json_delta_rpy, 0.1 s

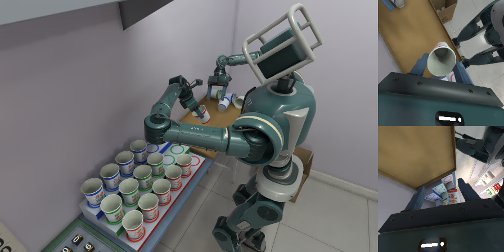R 385 -224 1055, -15 62 -77, -97 8 25, 80. L 378 -20 1080, -27 -45 -85, -76 64 -9, 60. Base. Camera -64 815 1703, 41 -69 -60, -86 -51 -1

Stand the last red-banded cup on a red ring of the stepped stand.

{"right": {"position": {"x": 2.5, "y": -15.7, "z": -7.1}, "rotation": {"roll": -1.9, "pitch": -1.5, "yaw": 0.9}}, "left": {"position": {"x": -3.1, "y": 9.3, "z": -5.8}, "rotation": {"roll": 0.6, "pitch": -4.9, "yaw": -7.6}, "grip": 0.53}}
